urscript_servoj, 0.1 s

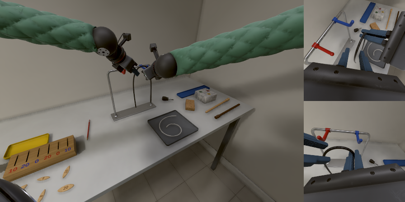R joints 122 10 -110 111 -145 41 -104, 707 310 332, 64 67 -38, 77 -54 34, 5. L joints -5 121 16 135 78 -45 45, 644 355 343, 71 -8 -70, -32 -92 -22, 30. Torso joints 618. Camera 142 42 549, 77 34 -54, 40 -91 0
servoj([2.1209, 0.1764, -1.9152, 1.9411, -2.5311, 0.7158, -1.8075]) # right
rq_move(244) # right
servoj([-0.0838, 2.1198, 0.2813, 2.3544, 1.3661, -0.7908, 0.7786]) # left
rq_move(186) # left
set_torso([0.618])

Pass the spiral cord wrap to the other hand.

rq_move(255) # right
